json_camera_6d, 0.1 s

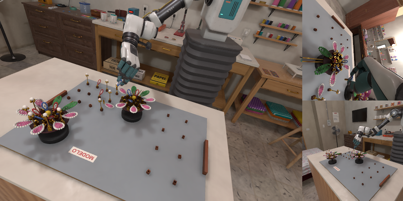R -114 -76 587, -55 80 23, 52 55 -65, 5, tips 15 32 124, 15 61 125, 7 44 71, -10 41 63, -21 40 57. Base. Camera 475, 16 -78 -60
{"arm": {"position": [-0.114, -0.076, 0.587], "rotation": [0.647, 0.241, 0.723, 0.524, 0.548, -0.652], "gripper": 0.005, "thumb": [0.015, 0.032, 0.124], "index": [0.015, 0.061, 0.125], "middle": [0.007, 0.044, 0.071], "ring": [-0.010, 0.041, 0.063], "little": [-0.021, 0.040, 0.057]}, "base": [0.000, 0.000, 0.000]}

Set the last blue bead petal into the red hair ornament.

{"arm": {"position": [-0.068, -0.072, 0.582], "rotation": [0.705, 0.334, 0.626, 0.370, 0.580, -0.726], "gripper": 0.001, "thumb": [0.015, 0.035, 0.123], "index": [0.015, 0.058, 0.124], "middle": [0.007, 0.044, 0.071], "ring": [-0.010, 0.041, 0.062], "little": [-0.021, 0.040, 0.057]}, "base": [0.000, 0.000, 0.000]}
